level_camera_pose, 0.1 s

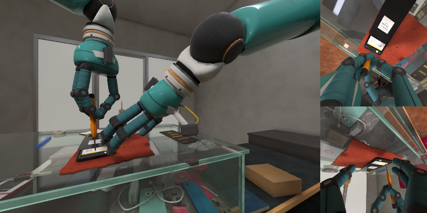R -67 67 240, -64 69 34, -47 0 -88, 85, tips 0 -51 145, 12 51 147, -12 51 147. L -138 13 239, -1 100 0, 56 1 83, 0, tips 0 4 144, 12 -6 147, -12 -4 145. Base. Head -22 0. Camera 114, 0 0 100, 100 0 0
R483517310436569534453500412085t500500500i500500500m500500500 L466503310499600500556501583000t500500500i500500500m500500500 B500500500 E500500

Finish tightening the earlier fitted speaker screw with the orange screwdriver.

Rt500499500 L464503310499600499514501599000t500499499i500503499m500501500
